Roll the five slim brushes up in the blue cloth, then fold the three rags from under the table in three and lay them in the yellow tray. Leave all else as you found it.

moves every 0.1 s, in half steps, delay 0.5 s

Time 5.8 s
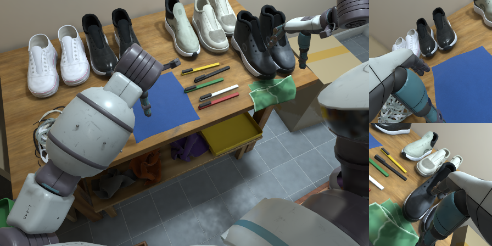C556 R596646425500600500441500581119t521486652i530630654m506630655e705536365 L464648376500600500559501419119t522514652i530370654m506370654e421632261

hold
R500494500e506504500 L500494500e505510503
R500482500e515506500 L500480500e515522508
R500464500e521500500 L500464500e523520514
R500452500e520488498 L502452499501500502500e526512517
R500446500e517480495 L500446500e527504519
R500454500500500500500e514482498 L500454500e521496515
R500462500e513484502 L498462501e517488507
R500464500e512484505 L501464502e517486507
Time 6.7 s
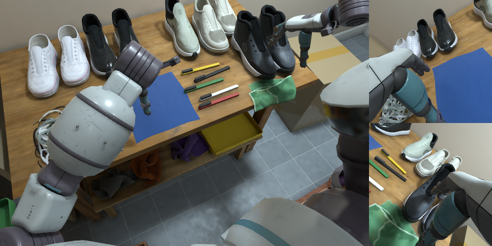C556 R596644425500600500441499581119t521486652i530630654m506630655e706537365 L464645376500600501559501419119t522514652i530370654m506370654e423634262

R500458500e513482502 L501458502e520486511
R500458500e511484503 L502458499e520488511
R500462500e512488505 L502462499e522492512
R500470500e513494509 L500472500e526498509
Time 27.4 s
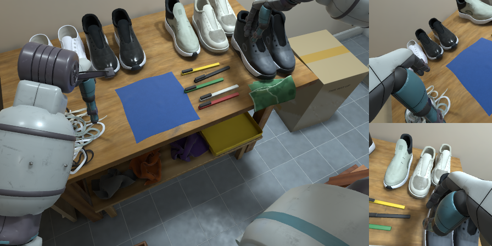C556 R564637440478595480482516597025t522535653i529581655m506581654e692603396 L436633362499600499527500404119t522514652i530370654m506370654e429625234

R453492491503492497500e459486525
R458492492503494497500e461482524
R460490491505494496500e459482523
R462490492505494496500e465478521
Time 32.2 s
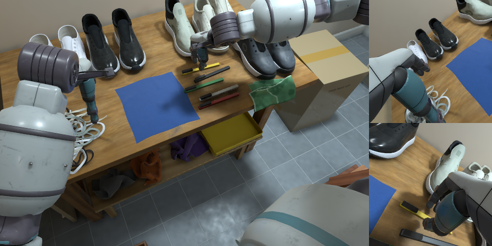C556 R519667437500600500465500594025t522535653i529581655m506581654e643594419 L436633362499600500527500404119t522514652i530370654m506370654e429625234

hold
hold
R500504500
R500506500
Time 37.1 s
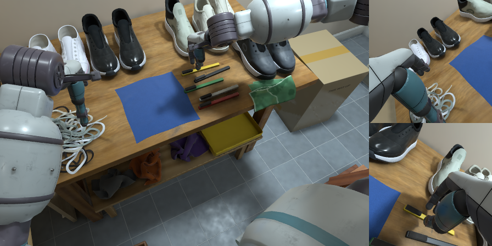C556 R515665434499600501465498594020t521538653i530578654m506578654e639594420 L428631358499600500525500403119t522514652i530370654m506370654e428622228

R481504491e480498502 L460492477500504500500
R484508494502500501500 L460492477500504500500
R491512498 L467494481
R496512499 L475496487500502500500
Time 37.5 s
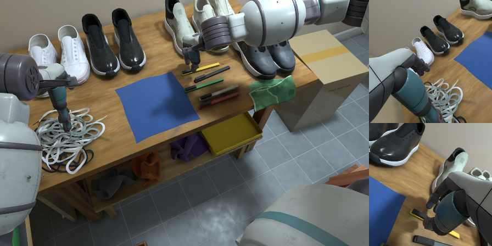C556 R510666433499600503466497594022t521537653i530579654m506579654e634596420 L420630353499600499522500402119t522514652i530370654m506370654e427619223

R500508500 L486498494
L495498497
hold
hold
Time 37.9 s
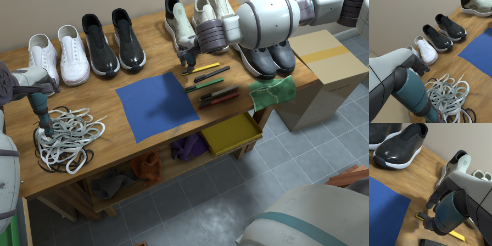C556 R507667432498600505466495594022t521537653i530579654m506579654e630596420 L412628349499600500519500402119t522514652i530370654m506370654e427616219

R500508500
R500516500
R500520500
R500518500
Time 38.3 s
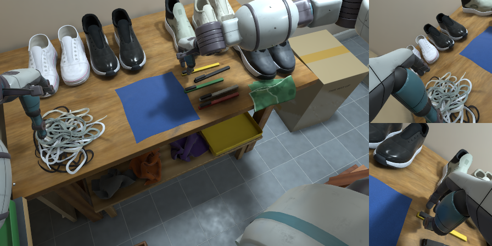C556 R507668432498600505466495594022t521537653i530579654m506579654e630597420 L410628348499600500519500402119t522514652i530370654m506370654e427615218

hold
R500504500
hold
hold
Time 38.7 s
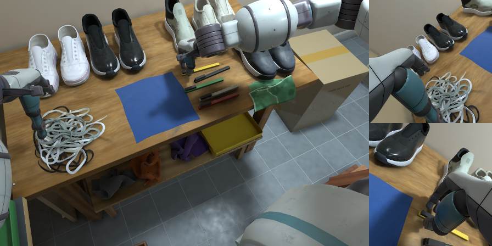C556 R507671432498600505466495594022t521537653i530579654m506579654e630598420 L410628348499600500519500402119t522514652i530370654m506370654e427615218

Rt500501500i500499500m500499500
Rt500505500i500496500m500495500
hold
Ri500496500m500495500
Rt500503500i500496500m500495500
Rt500503500i500496500m500495500
Rt500503500i500495500m500495500
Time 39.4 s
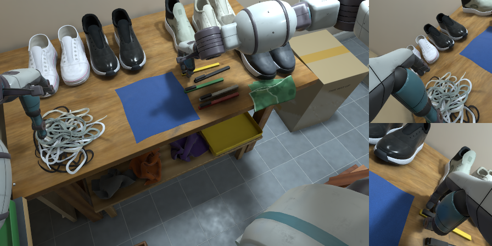C556 R507672432498600505466495594022t521537653i530579654m506579654e630599420 L410628348499600500519500402119t522514652i530370654m506370654e427615218

Rt500499500i500495500m500501500
Rt500501500i500499500m500499500
Rt501507498i500498498m500497498
Rt501513496i500495497m500495498
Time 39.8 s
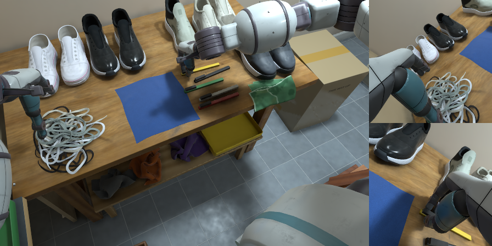C556 R507672432498600505466495594012t521542653i530574654m506573654e630599420 L410628348499600500519500402119t522514652i530370654m506370654e427615218

Rt501515495i500492497m500495497
Rt501514496
Rm501495498
hold
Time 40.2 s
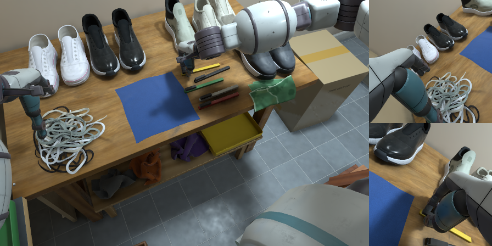C556 R507672432498600505466495594010t521541653i530571655m506572655e630599420 L410628348499600500519500402119t522514652i530370654m506370654e427615218

hold
hold
hold
hold
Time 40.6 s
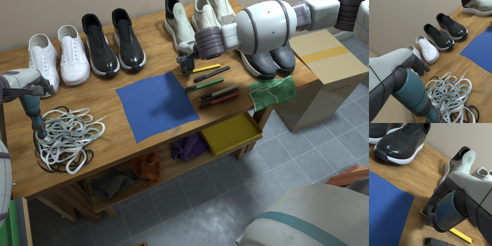C556 R507672432498600505466495594006t522544653i530571654m505570654e630599420 L410628348499600500519500402119t522514652i530370654m506370654e427615218

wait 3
R500494500
R499488498
R497480497
R496476493
R491476490e489484503
R489480484
R487480483
R489484483
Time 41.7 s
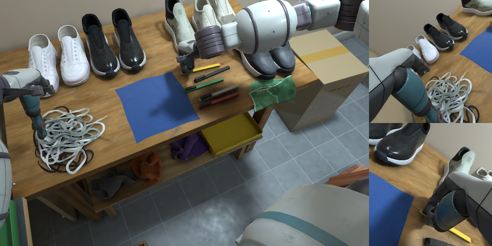C556 R507670432498600505466495594006t522544653i530571654m506571655e630598420 L410628348499600500519500402119t522514652i530370654m506370654e427615218

R490486486
R493490492
R497494497
hold
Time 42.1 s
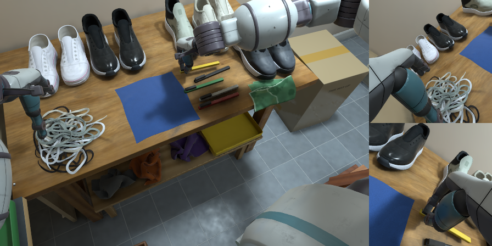C556 R505666430498600505466495594006t522544653i530571654m506571655e628596421 L410628348499600500519500402119t522514652i530370654m506370654e427615218

hold
R490500488
R479500473
R467500460500498500500e458502498
